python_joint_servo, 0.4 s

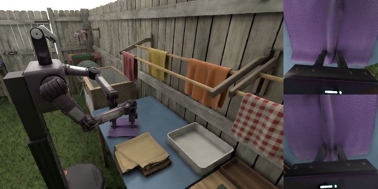R joints 22 -4 -8 71 -19 -93 -123, 550 -117 18, 0 0 -100, 48 88 0, 36. L joints 76 1 -111 76 -66 -9 138, 416 -46 19, 0 0 -100, -47 -88 0, 36. Torso joints 796. Base. Camera 137 -1054 811, 43 79 -44, 88 -48 -1
right.servo_j([0.378, -0.078, -0.144, 1.247, -0.333, -1.629, -2.152])
right.gripper.move(0.036)
left.servo_j([1.331, 0.012, -1.936, 1.332, -1.158, -0.150, 2.411])
left.gripper.move(0.036)
torso.move(0.796)
base.move(0.000, 0.000, 0.000)

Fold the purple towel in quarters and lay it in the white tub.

right.servo_j([0.375, -0.076, -0.146, 1.243, -0.329, -1.621, -2.146])
right.gripper.move(0.028)
left.servo_j([1.328, 0.013, -1.939, 1.330, -1.153, -0.152, 2.409])
left.gripper.move(0.028)
